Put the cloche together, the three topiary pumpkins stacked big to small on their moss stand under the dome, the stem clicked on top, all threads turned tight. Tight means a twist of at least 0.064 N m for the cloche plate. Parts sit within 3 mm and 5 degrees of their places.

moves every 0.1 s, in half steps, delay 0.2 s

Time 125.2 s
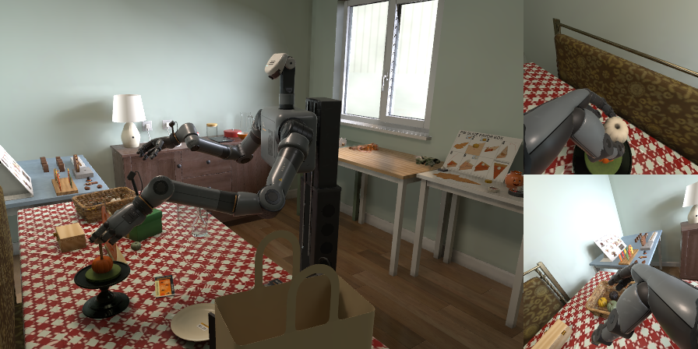C516 R366604693445558440427500568084t517496624i528596625m506597624r483597621e474616757 L386623510430568522520489597027t517485624i526427625m506455564r486457556e507611555

L500540500
L500528500
L500520500
L500510500
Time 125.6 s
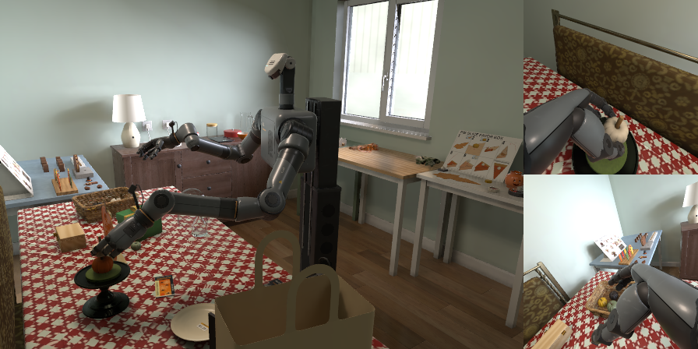C516 R366604693445558440427500568084t517496624i528596625m506597624r483597621e474616757 L386634510430568522520489597027t517485624i526427625m506455564r486457556e507614558

Le502498496
hold
hold
Lt502489499i499511498
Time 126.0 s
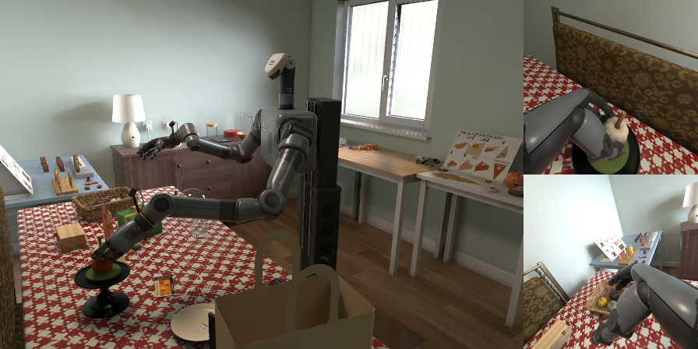C516 R366604693445558440427500568084t517496624i528596625m506597624r483597621e474616757 L385635510430568522520489597027t517485624i526427625m506455564r486457556e507615558

Lt501496500i500504500
Lt500501500i500499500
Lt500501500i500499500
Lt500502500i500498500
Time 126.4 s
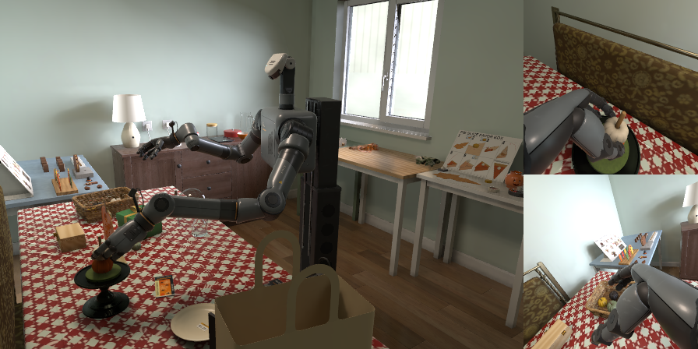C516 R366604693445558440427500568084t517496624i528596625m506597624r483597621e474616757 L385635510430568522520489597028t517485624i526426625m506455564r486457556e508614558

Lt500502500i500498500
Lt500506500i500493500m500500502r500501502
Li501493500m500501505r500501505
Lt500502500m500500506
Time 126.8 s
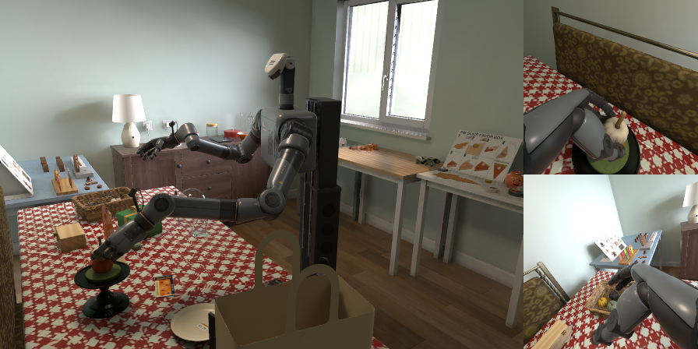C516 R366604693445558440427500568084t517496624i528596625m506597624r483597621e474616757 L385635510430568522520489597032t516488624i526424625m506455564r486457556e508614558

Lm500500506r500501505
Lm500500506r500501505
Lr500501505
Lm500501503r500501504
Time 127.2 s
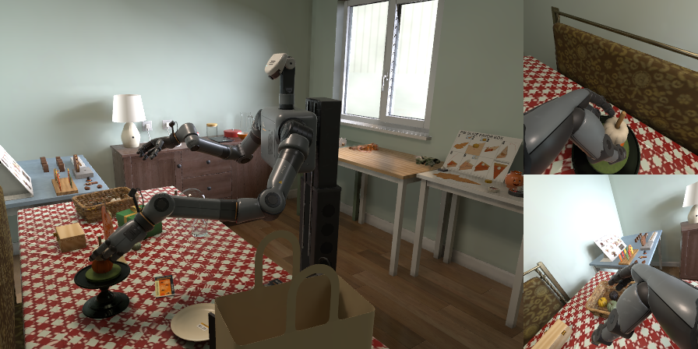C516 R366604693445558440427500568084t517496624i528596625m506597624r483597621e474616757 L385635510430568522520489597038t516491624i527417625m506456570r487458561e508614558

hold
Lm500500501
L502498499
L516488494t501498500i500504500
L534478490t501500500i500500499
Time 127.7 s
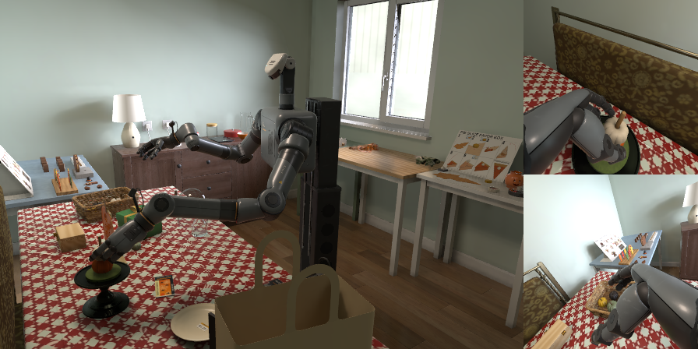C516 R366604693445558440427500568084t517496624i528596625m506597624r483597621e474616757 L385635510430568522520489597037t516491624i527417625m506456575r487460566e508614558

L549474493t501497500i500504500
L558478498500502500500t500501500i500498500
L566494520500508500500
L571508542501510502500e587516498
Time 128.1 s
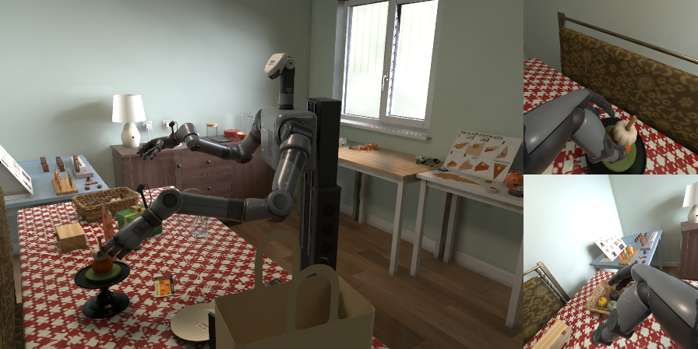C516 R366604693445558440427500568084t517496624i528596625m506597624r483597621e474616757 L394631509430568522520490597035t517489624i527420625m506456575r487460567e514615556

L570518559503512500500
L565520568503514500500
L548524580503514500500
L529528591501514502500
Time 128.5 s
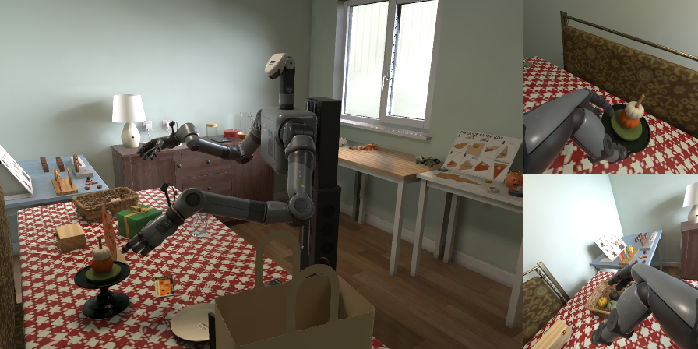C516 R366604693445558440427500568084t517496624i528596625m506597624r483597621e474616757 L407633517431568526526489596037t517491624i527418625m506456575r487460567e531619556

L508530597501514502500
L494530599503512500500e512520527
L488528598503512500500
L488528598503514500500
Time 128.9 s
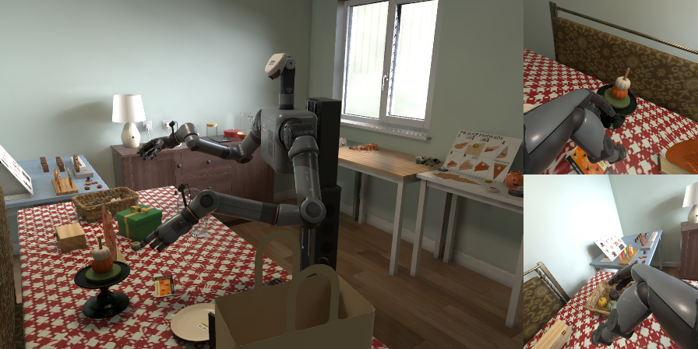C516 R366604693445558440427500568084t517496624i528596625m506597624r483597621e474616757 L414639539434567535537488592037t517491624i527418625m506456575r487460567e542624562

L488528596503514500500
L490528597501512502500
L487528597503512503500e494518534
L481530596503512503500e486516530
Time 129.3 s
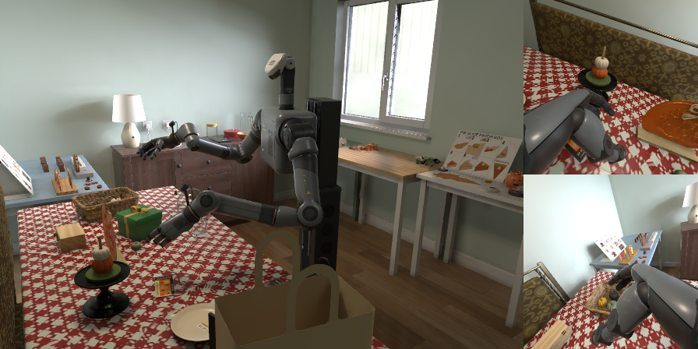C516 R366604693445558440427500568084t517496624i528596625m506597624r483597621e474616757 L411646561438566542545487588037t517491624i527418625m506456575r487460567e542628569

L468534589501514502500
L456536581503514500500
L441540570503514500500
L432542559501512502500
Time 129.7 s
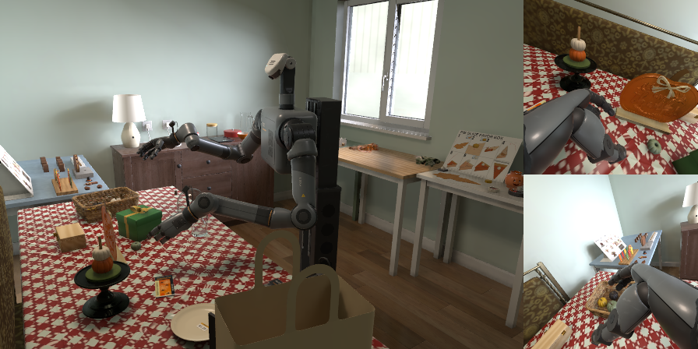C516 R366604693445558440427500568084t517496624i528596625m506597624r483597621e474616757 L406653582441565548554487583037t517491624i527418625m506456575r487460567e538632576

L429538546501512502500
L436532532501510502500
L450526521500506500500
L466518515500504500500e464494501
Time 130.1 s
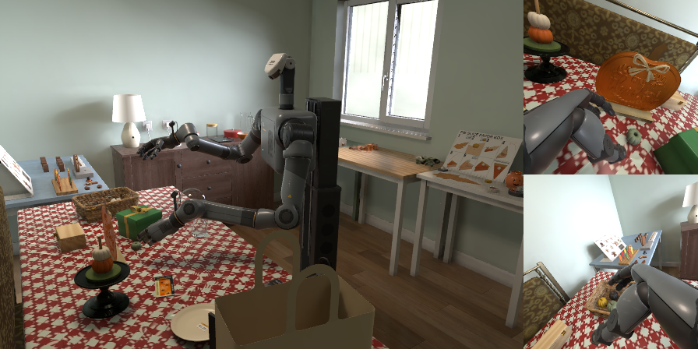C516 R366604693445558440427500568084t517496624i528596625m506597624r483597621e474616757 L393661593445564554561486578037t517491624i527418625m506456575r487460567e524634581

L482508507e482494497
Le494498499
hold
hold
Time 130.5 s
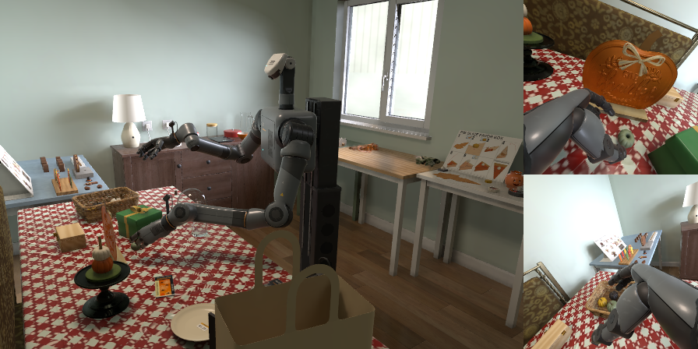C516 R366604693445558440427500568084t517496624i528596625m506597624r483597621e474616757 L385665597447564556564486576037t517491624i527418625m506456575r487460567e516633582

L491512508t500501500
L482528515t500497500i500504500m500500499
L477534522t500499500i500502500m500500501
L477534522i500502500m500501500
L481530518t500493499i499507499m500500499r500500499
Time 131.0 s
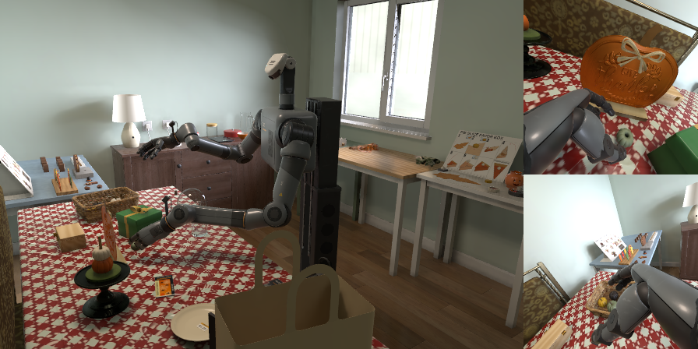C516 R366604693445558440427500568084t517496624i528596625m506597624r483597621e474616757 L383668598447564556564486576037t517491624i527418625m506456575r487460567e514633584

L484522516t500501500i500501500m500500499r500500501
L487520516t500496500i500504500r500500499
L490518513t500501500i501496500m500500501r500500501e485496504
L494510508
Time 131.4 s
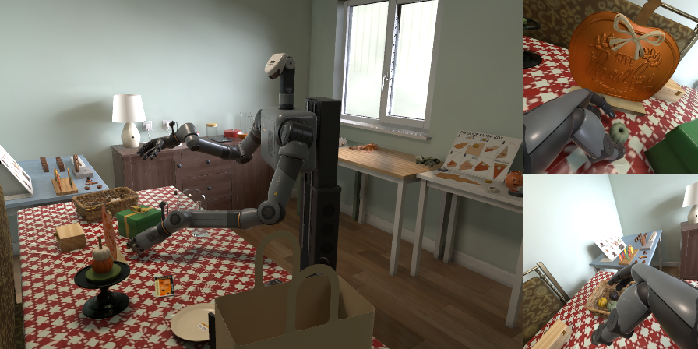C516 R366604693445558440427500568084t517496624i528596625m506597624r483597621e474616757 L378674602447564556564486576029t517486624i526424625m506456574r487460566e509633590

hold
hold
L500502500
Lt500497500i500503500
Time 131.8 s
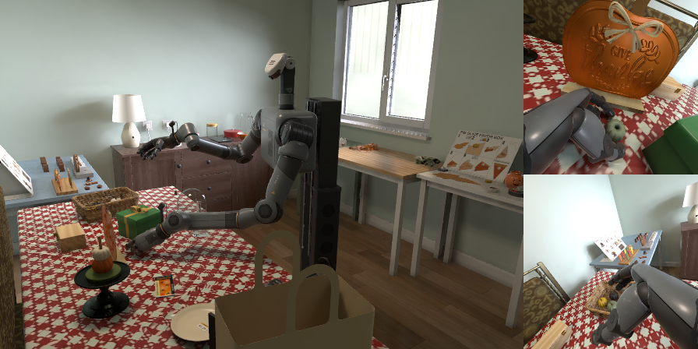C516 R366604693445558440427500568084t517496624i528596625m506597624r483597621e474616757 L377677604447564556564486576032t517487624i527420625m506456575r487460567e507632590

Lt500495500i500505500
Lt500495500
Lt500496500i500505500
Lt500496500i500504500
Li500504500
Lt500496500i500504500
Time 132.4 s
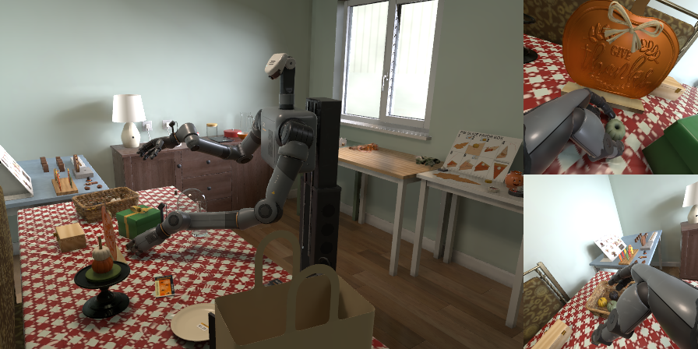C516 R366604693445558440427500568084t517496624i528596625m506597624r483597621e474616757 L377677604447564556563486576025t517482624i526425625m506456575r487460567e507632591

Lt500501500i500501500
Lt500496499i500504499m500500499r500500499
Lt500491498i499508498m500500497r500500497
Lt501486497i499511497
Lm500500497r500500497
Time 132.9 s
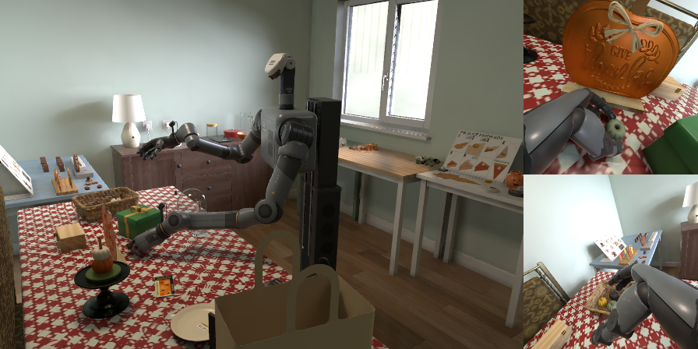C516 R366604693445558440427500568084t517496624i528596625m506597624r483597621e474616757 L377677604447564556563486576022t517481624i526428625m506456575r487460567e507632591

Lt501487498i499512498m500500497r500500497
Lm500500497r500500497
Lm500500497r500500497
L500498500i499512497m500500497r500500497
L500478500
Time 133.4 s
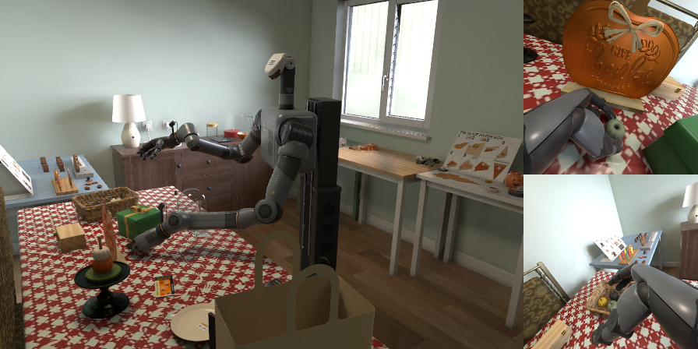C516 R366604693445558440427500568084t517496624i528596625m506597624r483597621e474616757 L377677604447564556564486576019t517479623i526429625m506456570r487460562e507632590

L500456500t502490498i499510497m500500497r500499497
L500434500501498502500t503494499i500505499m500500497
L500422500502496499500t503495499i500504499
L500408500500492500500t502494499m500499499r500499500e497496487
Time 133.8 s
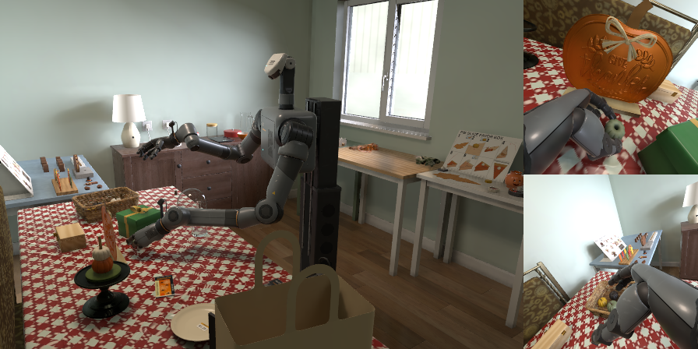C516 R366604693445558440427500568084t517496624i528596625m506597624r483597621e474616757 L377670604447564556563486576019t516479623i526430624m506456566r487459558e508632589

L500394500500490500500e492494491
L500392500500488500500t501493499i500507499r500499500e486494496
L500390500500488500500t501491499i499508499
L500388497500488500500t501490498i499510498m500500499r500499499
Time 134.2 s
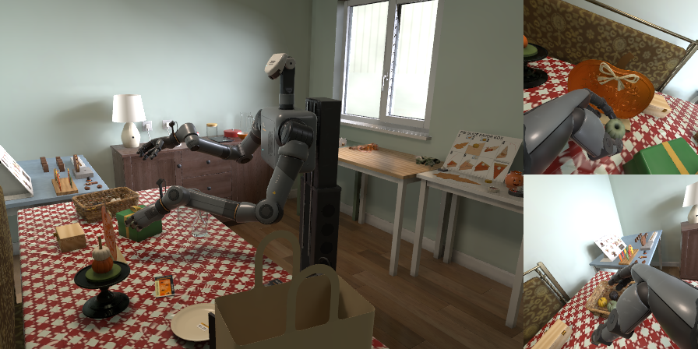C516 R366604693445558440427500568084t517496624i528596625m506597624r483597621e474616757 L377649604443563553558485580020t517479623i526429625m506455565r487458558e508632587

L501394492500488500500t501489498i499511497
L503402469500486500500t502488498i499512497e471482490
L505418441500486500500
L506446417500486500500t502489498i499509498
